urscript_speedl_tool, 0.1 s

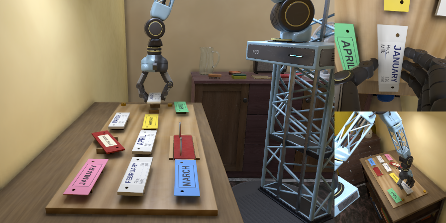R -56 282 1195, -1 100 0, -100 -1 -1, 50, tips 0 -37 176, 30 36 178, 0 36 178, -30 36 178. Base. Camera 367, 0 28 96, 100 0 0

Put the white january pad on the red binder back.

speedl(in_tool([0.203, -0.055, -0.062, 0.00, 0.00, 0.00]), a=5)
rq_move(196)
set_thumb([0.000, 0.000, 0.000])
set_index([0.000, 0.000, 0.000])
set_middle([0.000, 0.000, 0.000])
set_ring([0.000, 0.000, 0.000])
set_base([0.000, 0.000, 0.00])
